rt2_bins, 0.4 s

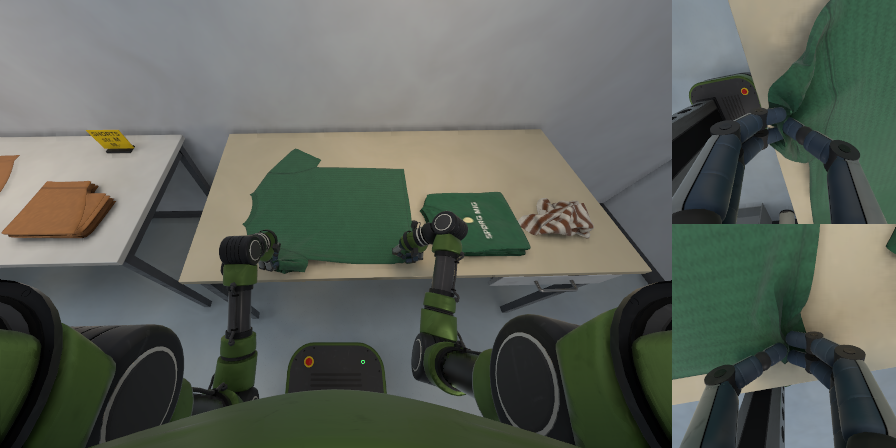R 462 -252 815, 0 0 -100, -12 -99 0, 0, tips 0 -6 139, 12 11 143, -12 10 143. L 420 208 872, 0 0 -100, 96 -27 0, 0, tips 0 6 142, 12 -6 144, -12 -5 143. Base. Head 0 57. Camera 102 0 1606, 54 0 -84, 0 -100 0

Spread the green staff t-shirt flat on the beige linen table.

0 129 133 127 128 128 128 253 128 125 130 128 129 129 128 130 129 128 128 128 128 128 128 255 128 128 128 128 128 128 128 128 128 128 128 128 128 128
